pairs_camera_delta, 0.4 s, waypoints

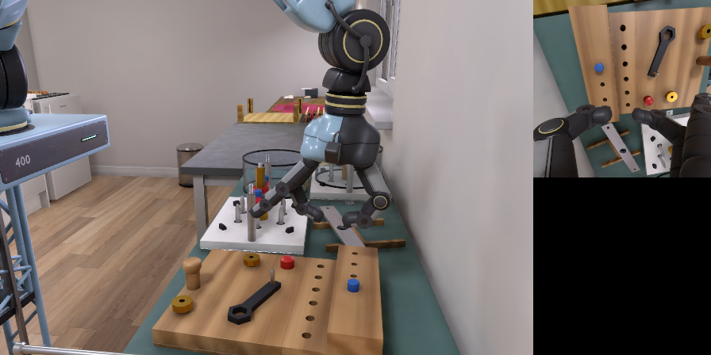R 106 71 678, -5 95 32, -94 -16 31, 29, tips 0 -27 158, 30 119 162, 0 25 160, -30 121 160. Camera 406, -1 -96 -29

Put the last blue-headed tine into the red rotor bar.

position x=+21 y=+62 z=-56 rotation rx=-0.5 ry=+2.2 rz=+0.1 grip=-1 thumb thumb_x=+0 thumb_y=-1 thumb_z=+0 index index_x=+0 index_y=+2 index_z=-2 middle middle_x=+0 middle_y=+0 middle_z=+0 ring ring_x=+0 ring_y=+4 ring_z=-4
